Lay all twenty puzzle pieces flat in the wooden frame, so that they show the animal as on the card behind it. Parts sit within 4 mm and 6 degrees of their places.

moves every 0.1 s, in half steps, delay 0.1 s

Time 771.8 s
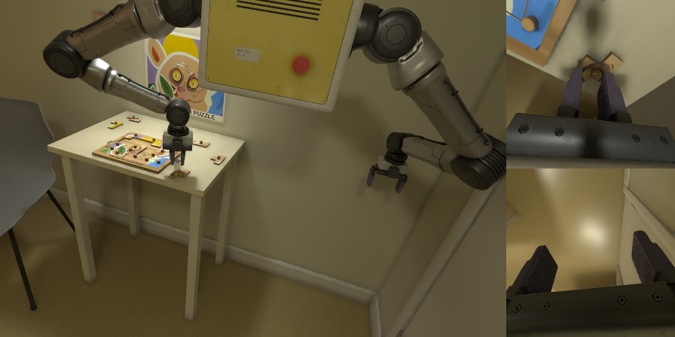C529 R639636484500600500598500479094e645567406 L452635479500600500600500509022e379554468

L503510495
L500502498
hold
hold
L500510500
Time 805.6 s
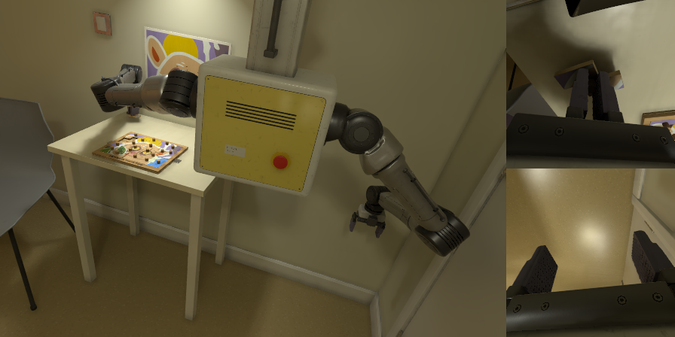C529 R639691485500600500598500479094e645621406 L377634584499600500581501441010e385589502

L518482414500442498500
L520494402500434500500
L523498401500432498500
L524500403500432498500
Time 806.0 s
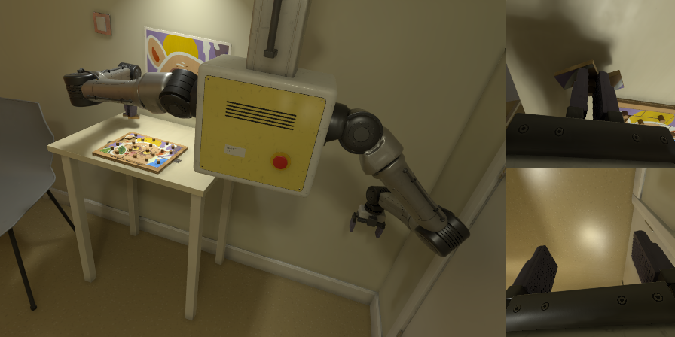C529 R639691484500600500598500479094e645621406 L381632564499600501599501484010e372577483

L524498403498432498500
L525500401498432498500e485378447
L525500401498432498500e496392454
L522502403500432498500
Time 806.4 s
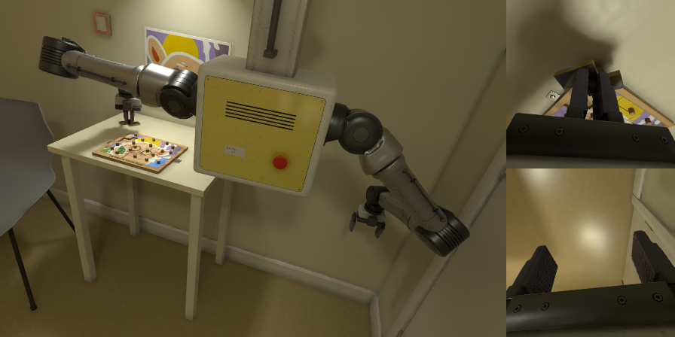C529 R639691484500600500598500479094e645621406 L387632543499600500594501534010e368552471

L521504406500436498500
L516510430500452498500
L509514459498470498500
L504520482498486500500
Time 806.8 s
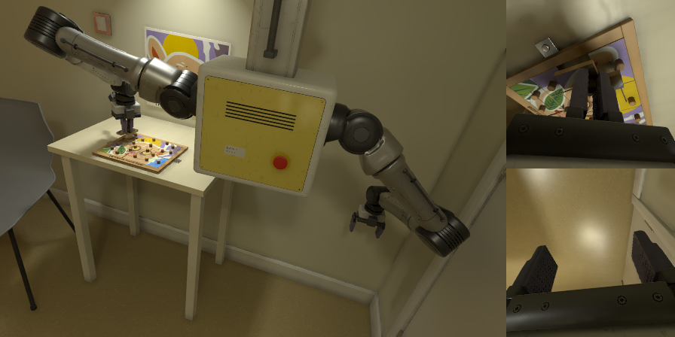C529 R639691484500600500598500479094e645621406 L390634528500600500576500565010e369539465

L501524494500496500500
L500520500
L500510500
L500504500
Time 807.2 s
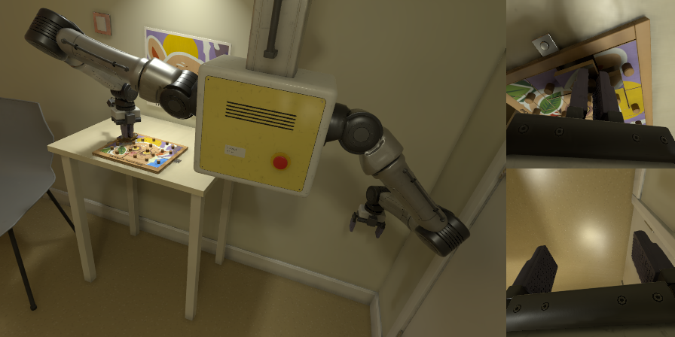C529 R639691484500600500598500479094e645621406 L390638527500600500575500566010e369541466

hold
hold
hold
L500504500
L500510500
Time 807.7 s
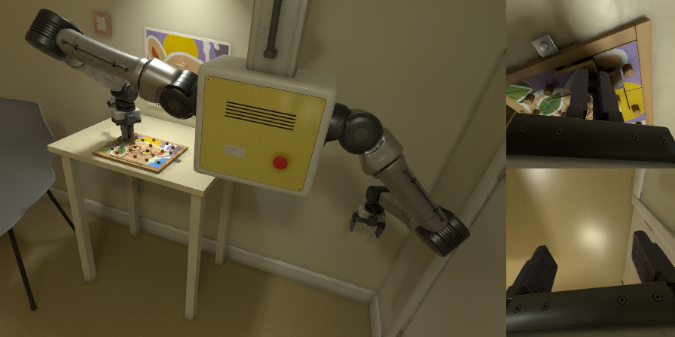C529 R639691484500600500598500479094e645621406 L390638527500600500575500566010e369542467

L500516500
L500516500
L500510500
L498506500
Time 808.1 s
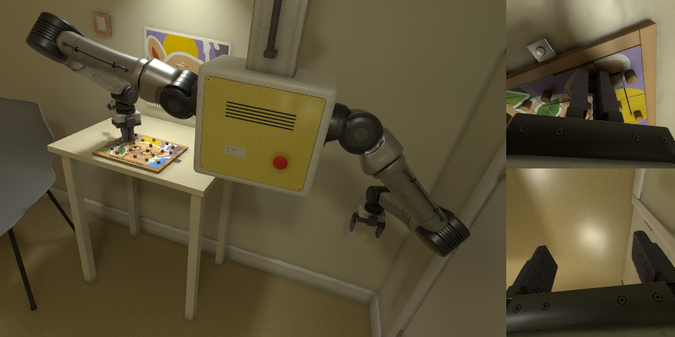C529 R639691484500600500598500479094e645621406 L390641527500600500575500566010e369544468

hold
hold
L500500500
hold
L500500500500500500510
L500500500500500500507
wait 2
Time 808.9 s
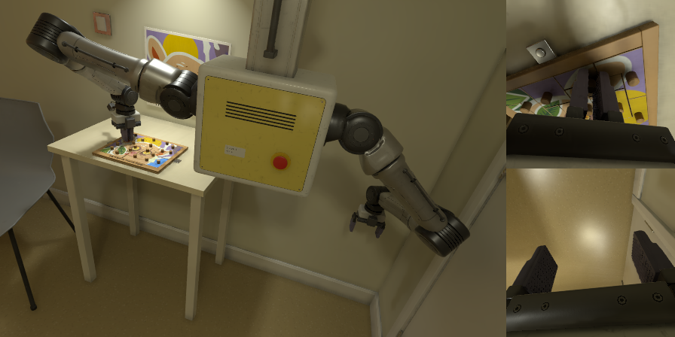C529 R639691484500600500598500479094e645621406 L390642527500600500575500566014e369544468

L500496500
L500478500
L502460498500500500505
L508458494
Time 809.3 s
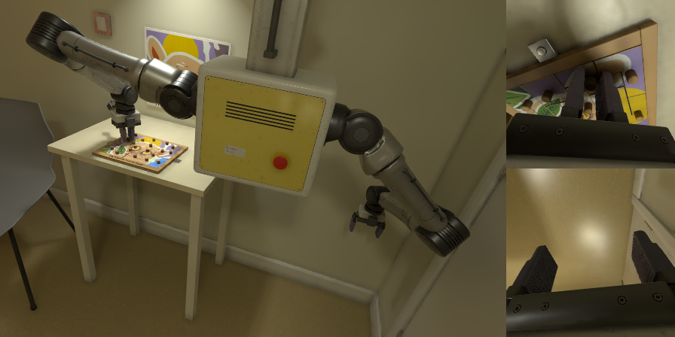C529 R639691484500600500598500479094e645621406 L390639527500600500575500566017e369541466

L515460487500500500540
L526446475500500500540
L536430467500500500538
L540426462
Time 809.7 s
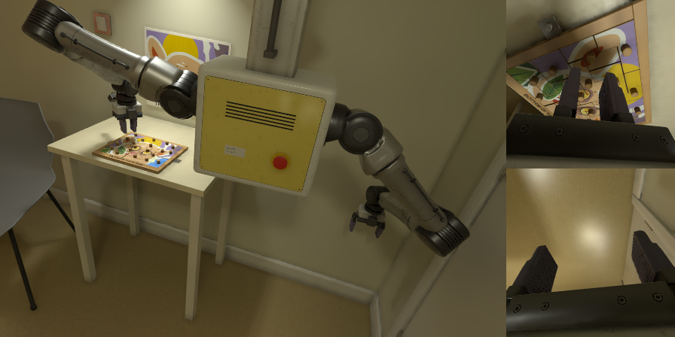C529 R639691484500600500598500479094e645621406 L395627523500600500575500566035e372530461

L541430462
L541438462
L539448464
L529466474
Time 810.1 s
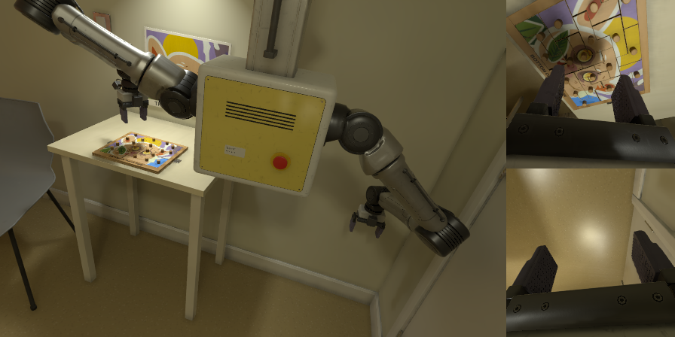C529 R639691484500600500598500479094e645621406 L403613515499600501575500566060e376519453

L518484484
L508494494
hold
hold
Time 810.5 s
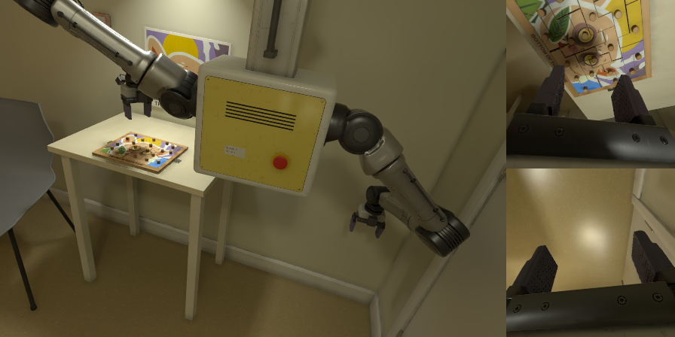C529 R639691484500600500598500479094e645621406 L407609512500600500575500566060e377518451

hold
hold
hold
hold
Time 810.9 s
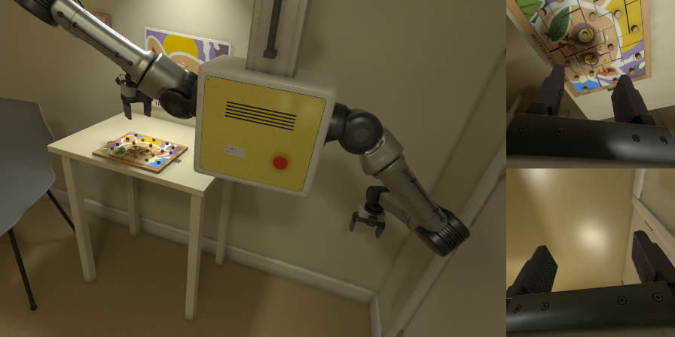C529 R639691484500600500598500479094e645621406 L407609512500600500575500566060e377518451

hold
hold
hold
hold
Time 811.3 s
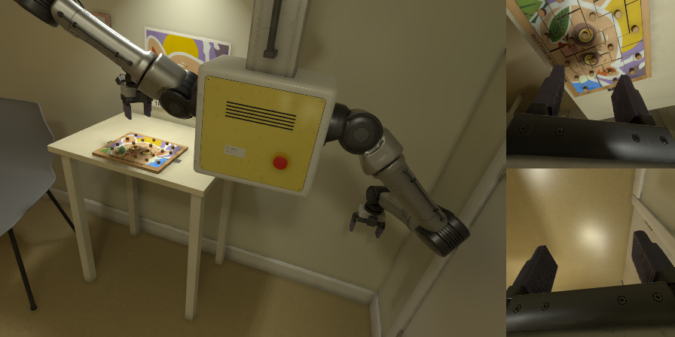C529 R639691484500600500598500479094e645621406 L407609512500600500575500566060e377518451

done
